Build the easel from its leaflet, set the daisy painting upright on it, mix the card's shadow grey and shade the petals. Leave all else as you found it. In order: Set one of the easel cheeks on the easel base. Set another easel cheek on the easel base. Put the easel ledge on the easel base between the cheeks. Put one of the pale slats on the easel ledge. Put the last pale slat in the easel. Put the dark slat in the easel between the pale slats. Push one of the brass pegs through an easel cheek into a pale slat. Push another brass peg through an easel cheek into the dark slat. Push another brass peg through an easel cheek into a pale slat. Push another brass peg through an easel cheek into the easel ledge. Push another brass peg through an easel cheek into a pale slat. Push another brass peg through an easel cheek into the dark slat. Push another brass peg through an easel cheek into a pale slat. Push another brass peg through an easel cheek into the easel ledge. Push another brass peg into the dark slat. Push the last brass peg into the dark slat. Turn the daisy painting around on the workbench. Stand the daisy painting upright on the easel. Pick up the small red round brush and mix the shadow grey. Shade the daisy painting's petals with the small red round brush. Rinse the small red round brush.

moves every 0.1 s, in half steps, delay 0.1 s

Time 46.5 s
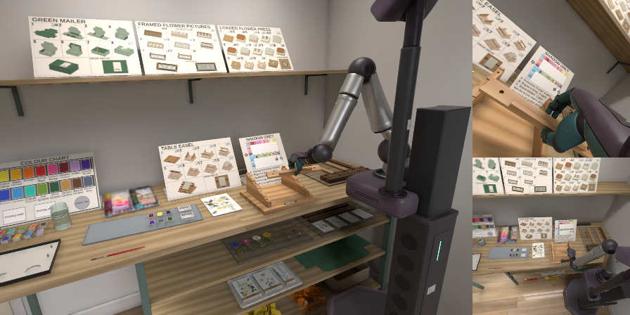C516 R565604545486588545473453584026t515526624i523566625m506567625r490542556l478542551e621494517

R467584461
R478578490
R490554508
R498526508500498500500
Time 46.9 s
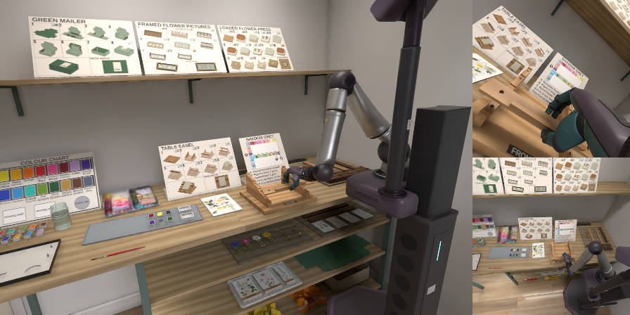C516 R558618537479586546464450579026t515526624i523566625m506567625r490542556l478542551e603505515

hold
hold
hold
hold
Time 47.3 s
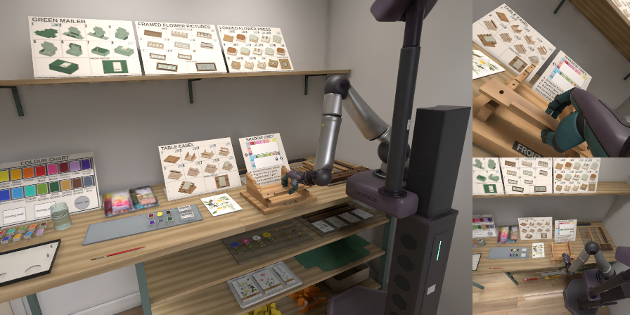C516 R557622538479587545464450578026t515526624i523566625m506567625r490542556l478542551e600508515

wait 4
R501506504501502502500
R499514506
R498520508
R499520506
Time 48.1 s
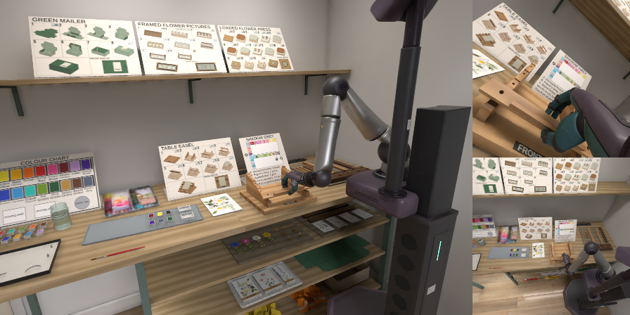C516 R557623538478586546465449579026t515526624i523566625m506567625r490542556l478542551e599509515

R502514500
R505508497
R503502497492500498500
R501500502483500494500
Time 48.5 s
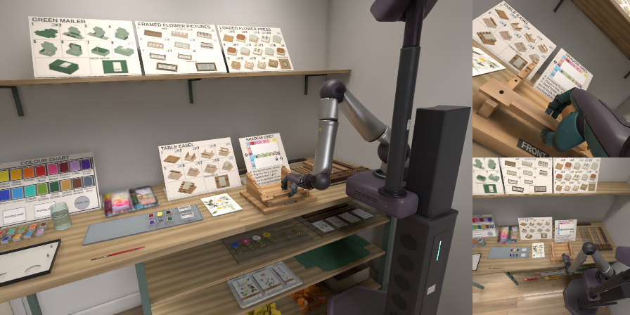C516 R557626538478586546465449579026t515526624i523566625m506567625r490542556l478542551e597512515

R499500506476500490500
R498500508476500488500
R499500506482500491500
R501502504
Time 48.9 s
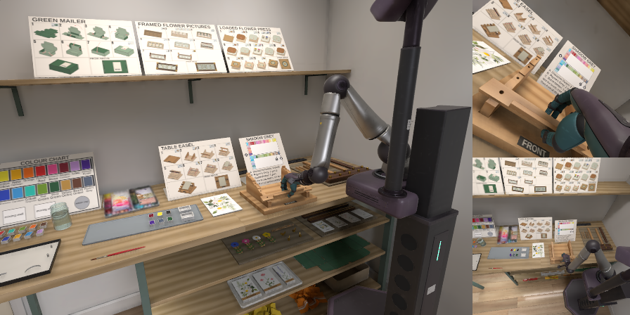C516 R557626539483592535462462584025t515526624i523566625m506567625r490542556l478542551e601508519

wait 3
Rt501505499i500497499m500497499r500501500
Rt500501500i500499500m500499500r500500499
Rt500498500i500502500m500502500r500499500
Rt500497500i500504500m500504500r500499500
hold
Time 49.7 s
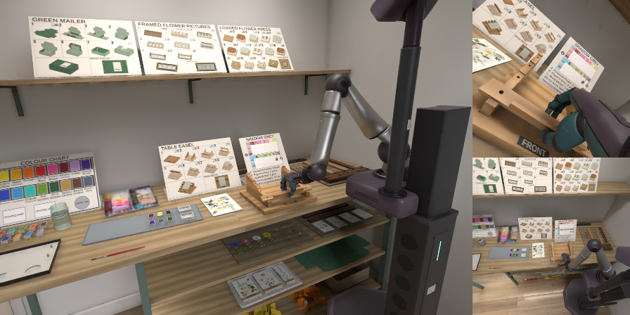C516 R557626539484593532462464585028t515525624i524567626m506568625r490542556l478542551e603506520

Rr500501500
R502498500i500502500r500499502l500499501
Rm500501500r500500505l501498505
Rt500499500r500499505l500499504
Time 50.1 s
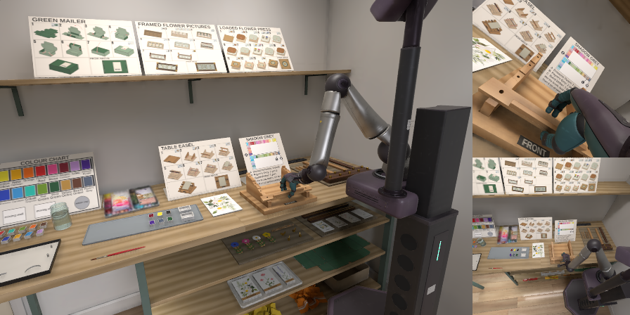C516 R557627539484593532462464585033t515523624i524571625m506571625r490541557l478541551e603507520

Rr500502505l500499503
Rr500499505l500500502
Rr500499505
Rl501500502
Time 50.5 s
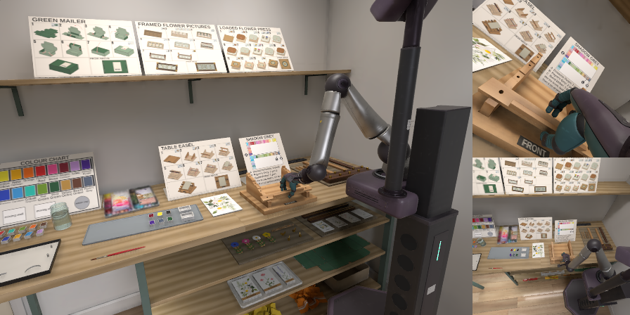C516 R556627539484593532462464585035t515522624i524572625m506572625r490541564l478540556e603507520

hold
R504480493l500500502
R508446484l500500502
R513412483m500501500
R516390492
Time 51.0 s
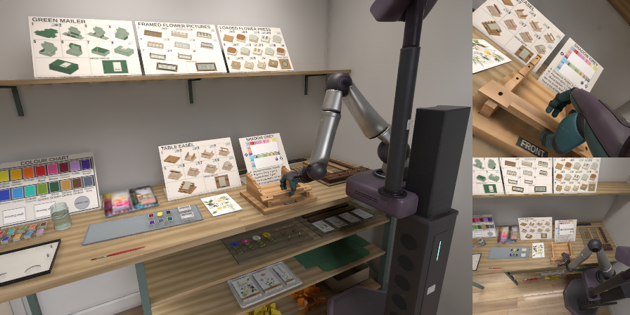C516 R557624539484593532462464585035t515522624i524572625m506572625r490540566l478540558e606504520

R524400520498508500500
R537430557496522499500
R552466589492534500500
R560486608490540500500
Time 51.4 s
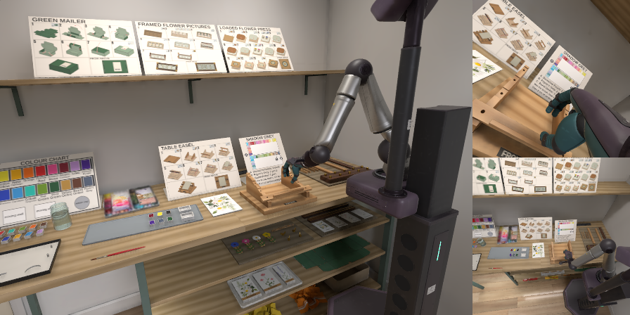C516 R560607541486594532466465587035t515522624i524572625m506573625r490540566l478540559e623493518

R565496613490540500500
R566496615492540500500
R566498615492540500500
R564498615492542500500
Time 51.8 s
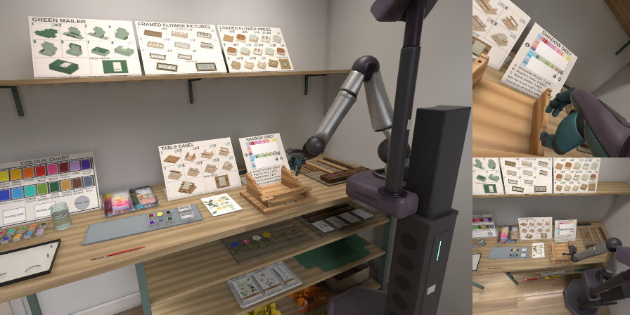C516 R571606560493596529487471595035t515522624i524572625m506573625r490540566l478540559e630491522

R566498615490542500500
R566498615490542498500
R566498615490540498500
R566498615492540498500
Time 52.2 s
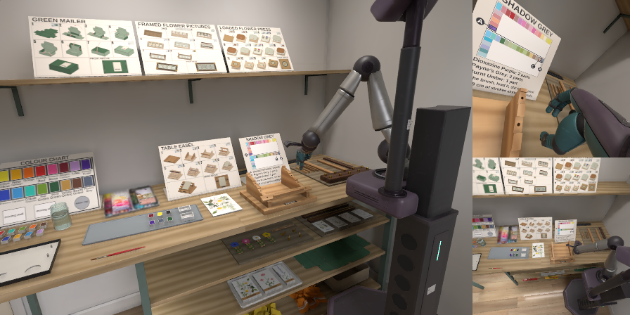C516 R582606579500597524511477597035t515522624i524572625m506573625r490540566l478540559e632491526

R566498615492540500500
R568498616491540502500
R568498616493540504500
R568498614493540504500
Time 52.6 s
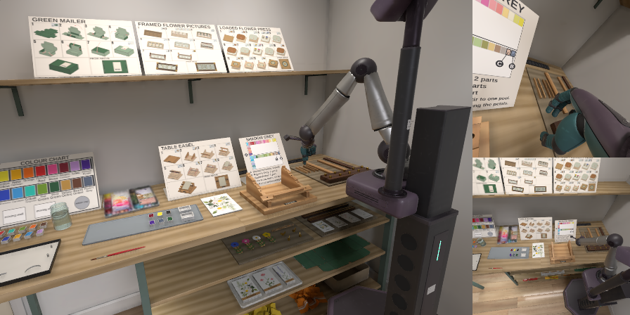C516 R593606599506598517534482592035t515522624i524572625m506573625r490540566l478540559e632493533

R566496613493540504500e503524563
R568498614493542504500
R568500614493542504500
R568504614493540504500
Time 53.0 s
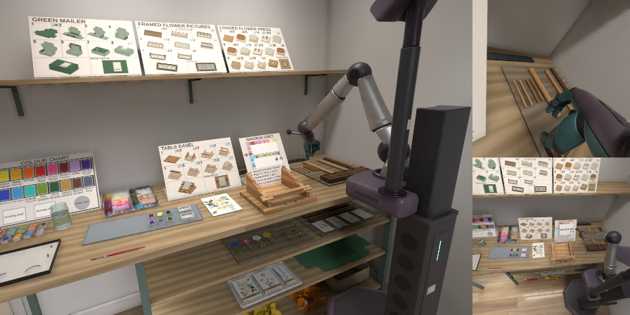C516 R605606619507599511556487582035t515522624i524572625m506573625r490540566l478540559e633497543

R566508613494540507500
R566516613494540507500
R567524612496540507500
R567532612496538507500
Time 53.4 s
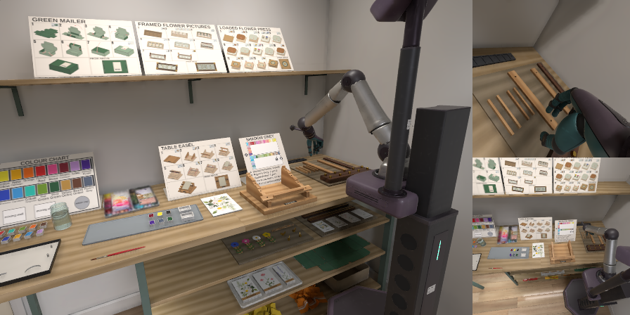C516 R616607639505600505574493566035t515522624i524572625m506573625r490540566l478540559e633504556

R564540607496536507500e512580592
R560548599496536507500e515590590
R549562578497528505500
R530578547499518504500
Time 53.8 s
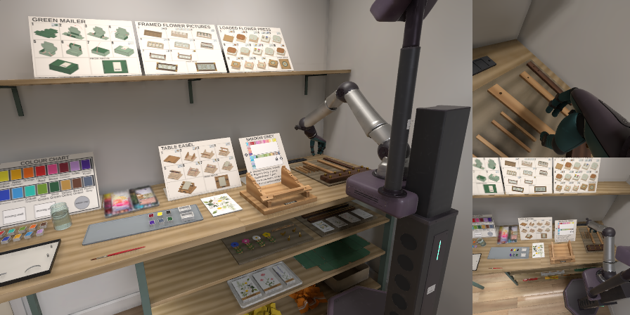C516 R627614658502600501588498548035t515522624i524572625m506573625r490540566l478540559e634517572

R514572518
R505544503
R502516500
hold
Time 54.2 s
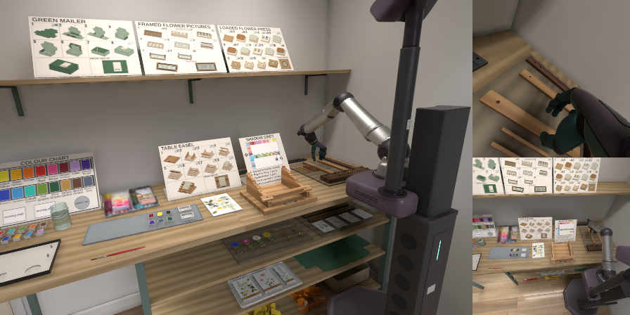C516 R630626664500600500591500541035t515522624i524572625m506573625r490540566l478540559e634528579

hold
R500498498
hold
R500502498
R500526498
R501554496500498500500
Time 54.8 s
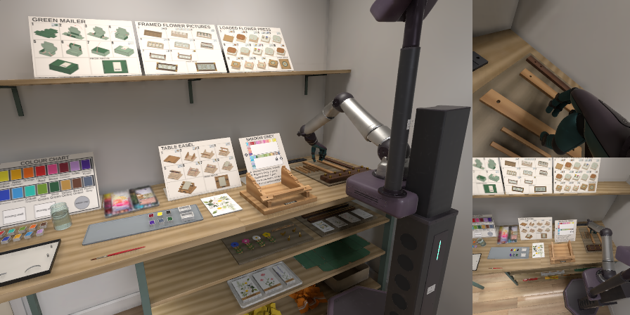C516 R630626664500600500591500541035t515522624i524572625m506573625r490540566l478540559e633528579

R501566496
R503558497
R502534499
R502516499
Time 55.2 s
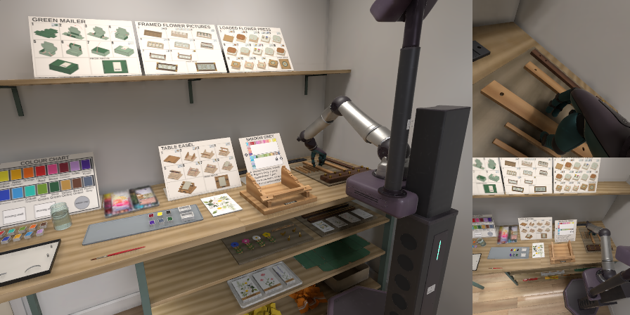C516 R630636664500600500591500542035t515522624i524572625m506573625r490540566l478540559e632533582

hold
Rt500504500i500495500m500496500
hold
Ri500495500m500496500
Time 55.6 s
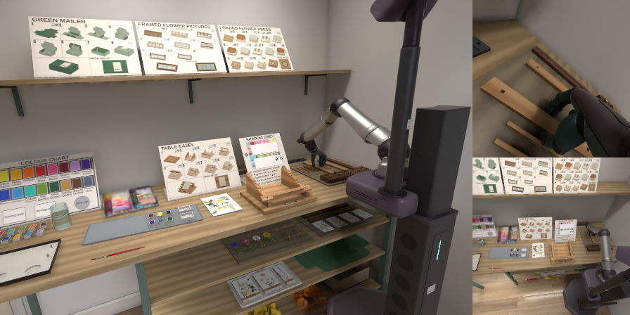C516 R630638664500600500591500542034t515523624i524571625m506572625r490540566l478540559e631534582

Rt500500501i500495500m500496500
Rt500498500i500499500m500496500
Rm500495500
Rt500502500i500498500m500501500
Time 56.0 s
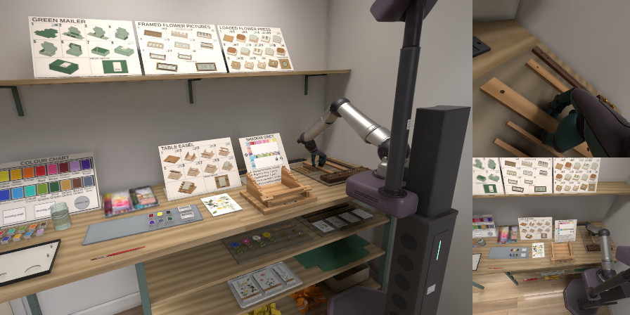C516 R630638664500600500591500542028t515524625i524567626m506567625r490540566l478540559e631534582

Rt501508499i499495499m500499499r500500499
Rt501512498i499494499m500498499r500500497l501500498
Rt501513497i499493498m500495498
R502496499r500500497l501500497
R502478499m500495498r500500497
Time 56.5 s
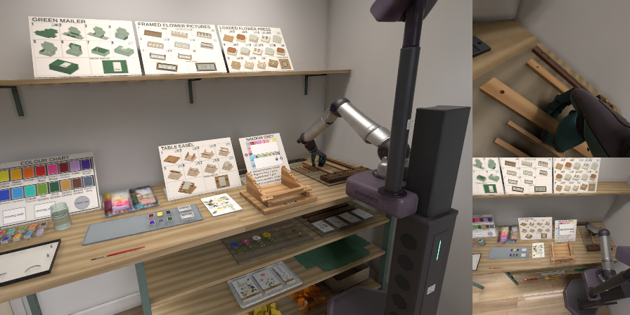C516 R630638664500600500591500542026t515525624i524566626m506567625r490540564l479540558e631534582

R500458498i499493498r500500497l500500498
R500442498r500500497l500500498e513470489
R500440498
R502458499r500501497l500501498
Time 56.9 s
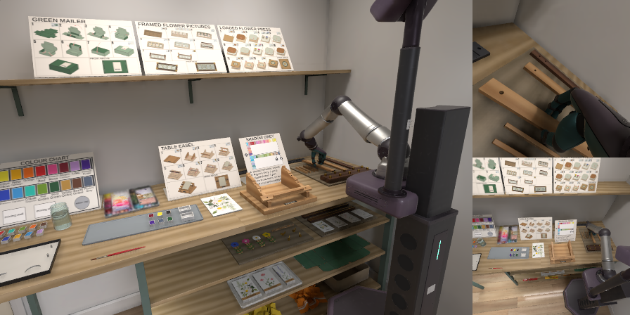C516 R630633664500600500591500542026t515525624i524566626m507566625r490540561l479540555e632531581

R502476499
hold
Rr500501498l500501498
hold
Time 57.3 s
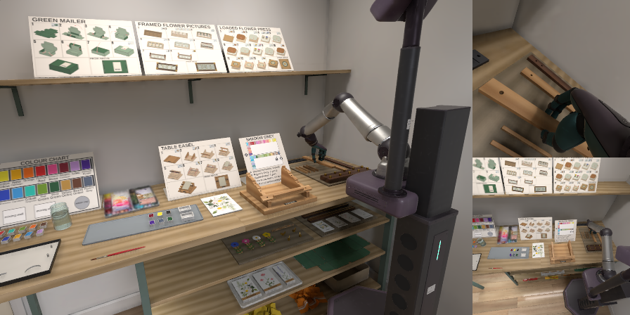C516 R630627664500600500591500542026t515525624i524566626m507566625r490540558l478541553e634528579

R498494493
R482466473503490497500r499501499
R466434446503480495500
R452406428506472493500
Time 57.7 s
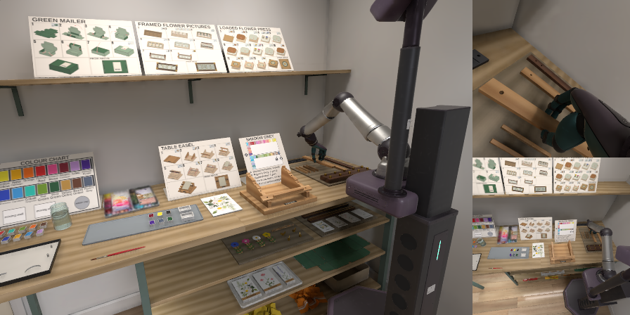C516 R630626662501600500590499543026t515525624i524566626m507566625r490541556l478542551e633526578

R450400419506470491500r500502499
R447404417506470491500e501418414
R445410414504470491500
R441424407506466491500
